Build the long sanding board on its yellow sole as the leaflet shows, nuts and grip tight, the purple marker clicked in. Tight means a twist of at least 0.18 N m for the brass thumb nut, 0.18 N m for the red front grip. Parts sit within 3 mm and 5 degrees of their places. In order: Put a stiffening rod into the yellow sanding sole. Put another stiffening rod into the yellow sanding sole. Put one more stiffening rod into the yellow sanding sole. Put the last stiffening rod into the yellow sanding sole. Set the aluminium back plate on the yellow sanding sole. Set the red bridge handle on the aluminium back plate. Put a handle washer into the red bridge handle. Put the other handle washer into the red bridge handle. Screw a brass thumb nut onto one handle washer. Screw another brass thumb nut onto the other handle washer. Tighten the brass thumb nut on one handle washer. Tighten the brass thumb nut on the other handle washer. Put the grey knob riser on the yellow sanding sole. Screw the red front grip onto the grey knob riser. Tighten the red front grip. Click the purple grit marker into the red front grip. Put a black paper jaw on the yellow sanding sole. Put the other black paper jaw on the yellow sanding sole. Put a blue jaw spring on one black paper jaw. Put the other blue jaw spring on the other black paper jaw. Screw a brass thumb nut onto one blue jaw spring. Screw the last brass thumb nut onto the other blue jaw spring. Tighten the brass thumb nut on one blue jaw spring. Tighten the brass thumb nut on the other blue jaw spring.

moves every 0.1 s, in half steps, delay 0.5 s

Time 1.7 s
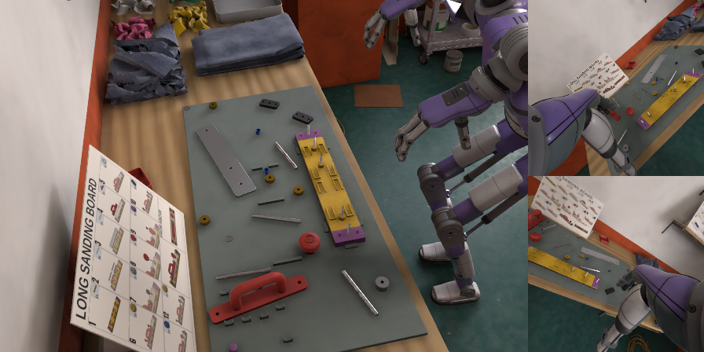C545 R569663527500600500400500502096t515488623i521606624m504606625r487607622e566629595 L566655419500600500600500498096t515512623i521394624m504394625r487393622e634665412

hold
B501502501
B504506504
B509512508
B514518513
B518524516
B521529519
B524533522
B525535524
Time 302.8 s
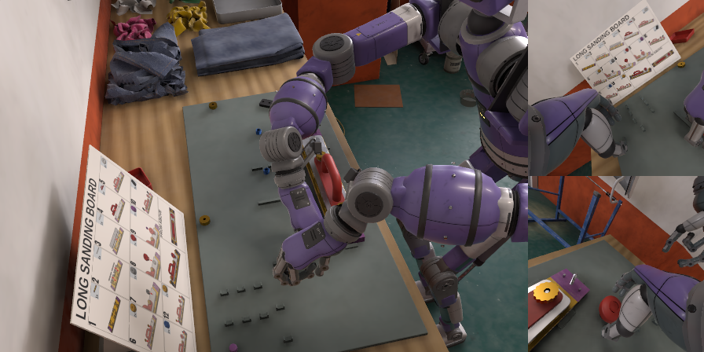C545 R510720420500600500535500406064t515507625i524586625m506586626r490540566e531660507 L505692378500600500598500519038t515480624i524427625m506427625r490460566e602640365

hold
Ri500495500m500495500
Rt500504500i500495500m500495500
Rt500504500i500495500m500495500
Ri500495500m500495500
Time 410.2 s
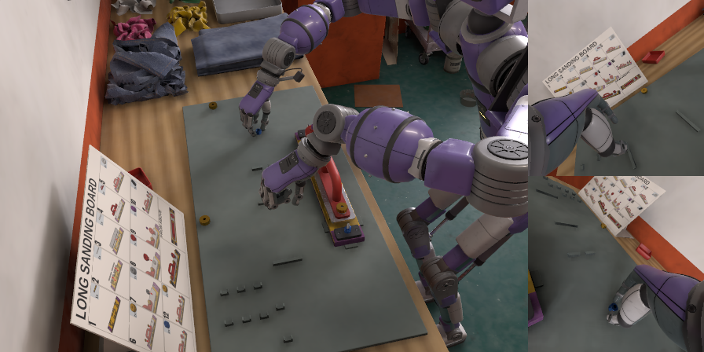C545 R480726526500600500424500435007t515531625i516563625m507543574r490540566e551662593 L496692423499600500598501519022t515479625i515428625m506456574r490460566e577634377

Rt501513495i502488496
Rm500500497r500500497
Rm500500497r500500497
Rm500500497
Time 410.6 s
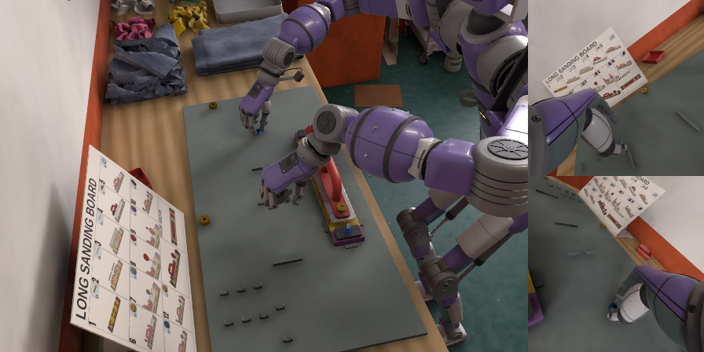C545 R480726526500600500424500435003t515534625i516561626m507543574r490540566e551661593 L497692423499600500598501519022t515479625i515428625m506456574r490460566e577634377

Rt502511497m500500497r500500497
hold
Rm500500497r500501497
hold
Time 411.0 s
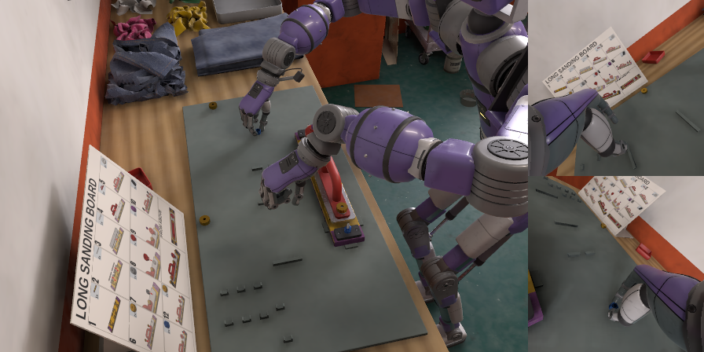C545 R480726526500600500424500435001t515536624i516560625m507544571r490540563e551662593 L496692423499600500598501519022t515479625i515428625m506456574r490460566e577634377

Rm500500497r500501498
R500494500
R500486500t502512496m500501497r500501498
R500474500
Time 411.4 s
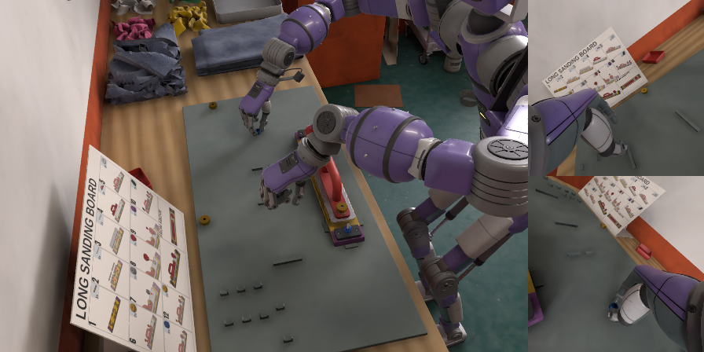C545 R480726526500600500424500435002t515535624i516560625m507544568r490541560e551662593 L496692423499600500598501519022t515479625i515428625m506456574r490460566e577634377

R500462500
R500464500
R500480500
hold
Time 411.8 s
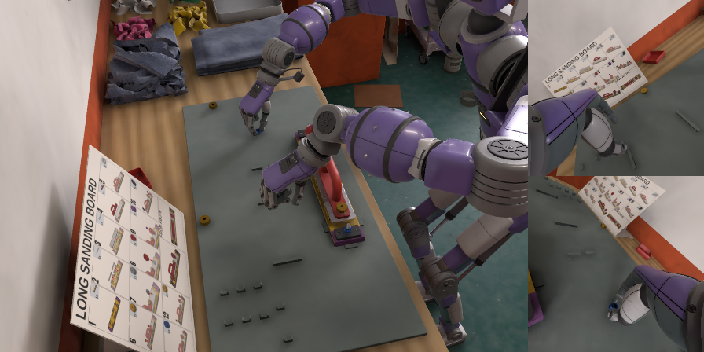C545 R480725526500600500424500435002t515535624i516560625m507544565r490542557e551661593 L496692423499600500598501519022t515479625i515428625m506456574r490460566e577634377

hold
hold
R522496495
R549490489
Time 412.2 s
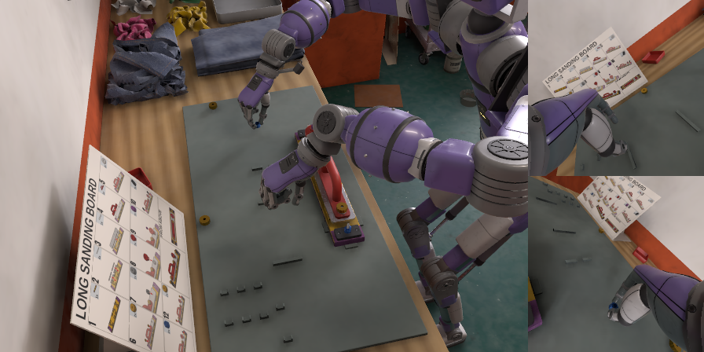C545 R480719526500600500424500435002t515535624i516560625m507545563r490542556e551659594 L496692423499600500598501519022t515479625i515428625m506456574r490460566e577634377

R576478482
R594466477
R604458475
R604456475500500500500
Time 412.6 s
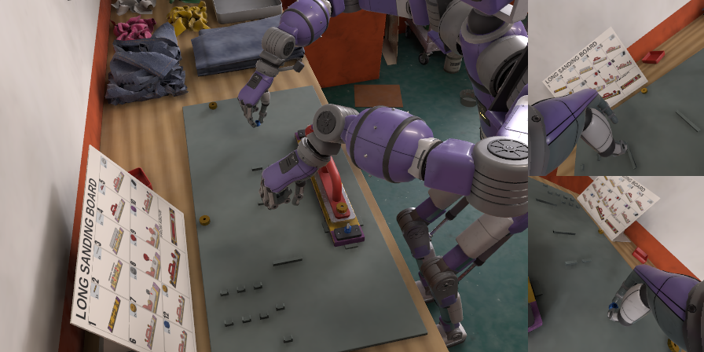C545 R481718526500600500424500435002t515535624i516560625m507545563r490542556e551659594 L496692423499600500598501519022t515479625i515428625m506456574r490460566e577634377

R589466479e525480518
R570482481
R543502487
R518520495
